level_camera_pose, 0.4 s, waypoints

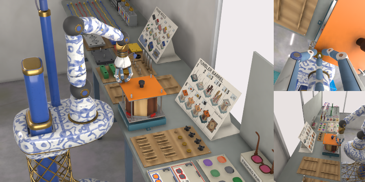R -75 1135 1941, 0 100 0, 24 0 -97, 18, tips 0 -16 146, 14 8 146, -17 9 146. Base. Camera 1349, 0 53 85, 100 0 0
R481784735500600500524500403018t500500500i500500500m500500500 B500500500

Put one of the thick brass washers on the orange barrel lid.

R481784735500600500524500403024t500497500i502501500m497502501
